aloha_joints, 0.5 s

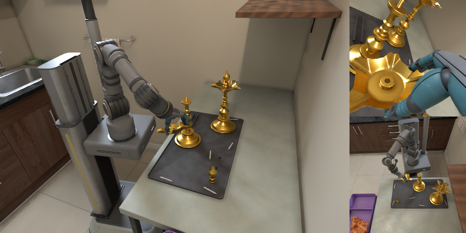R joints 43 3 0 105 39 77 -94, 378 -148 175, -5 8 -100, 75 66 2, 65, tips 12 1 105, 16 84 106, 4 74 105. Torso joints 466. Base. Camera 543 -799 660, -21 81 -54, 98 21 -6
[0.752, 0.057, -0.006, 1.839, 0.688, 1.341, -1.646, 0.81, 0.012, 0.001, 0.105, 0.016, 0.084, 0.106, 0.004, 0.074, 0.105, 0.466, 0.000, 0.000, 0.000]

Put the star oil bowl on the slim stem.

[0.659, -0.070, 0.067, 1.673, 0.737, 1.479, -1.145, 0.63, 0.014, 0.036, 0.103, 0.017, 0.067, 0.108, 0.003, 0.064, 0.104, 0.466, 0.000, 0.000, 0.000]
